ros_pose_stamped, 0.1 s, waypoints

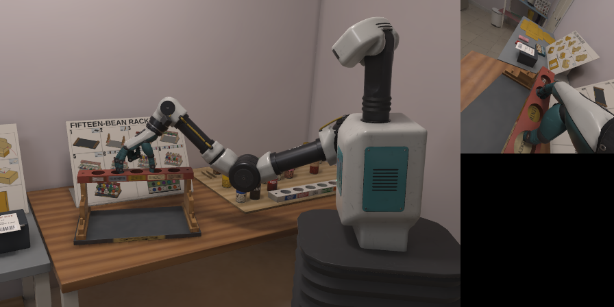R 674 -217 157, -3 11 -99, 95 32 1, 76, tips 15 1 124, 23 91 126, 7 92 125, -10 42 56, -22 42 51. Base. Camera 262 1053 612, 9 -96 -28, -99 -11 4
pose: {position: {x: 0.6742, y: -0.2173, z: 0.1572}, orientation: {x: -0.583, y: -0.810, z: -0.038, w: 0.044}}
gripper: {position: 0.0758}
thumb: {thumb_x: 0.0146, thumb_y: 0.0008, thumb_z: 0.1244}
index: {index_x: 0.0230, index_y: 0.0914, index_z: 0.1257}
middle: {middle_x: 0.0072, middle_y: 0.0918, middle_z: 0.1250}
ring: {ring_x: -0.0101, ring_y: 0.0424, ring_z: 0.0562}
little: {little_x: -0.0218, little_y: 0.0417, little_z: 0.0513}
base: {forward: 0.0000, left: 0.0000, turn_left: 0.000}

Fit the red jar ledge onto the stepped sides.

pose: {position: {x: 0.6740, y: -0.2174, z: 0.1554}, orientation: {x: -0.585, y: -0.809, z: -0.033, w: 0.044}}
gripper: {position: 0.0918}
thumb: {thumb_x: 0.0146, thumb_y: -0.0058, thumb_z: 0.1243}
index: {index_x: 0.0233, index_y: 0.0988, index_z: 0.1257}
middle: {middle_x: 0.0061, middle_y: 0.1019, middle_z: 0.1249}
ring: {ring_x: -0.0100, ring_y: 0.0401, ring_z: 0.0623}
little: {little_x: -0.0215, little_y: 0.0400, little_z: 0.0561}
base: {forward: 0.0004, left: 0.0001, turn_left: 0.000}
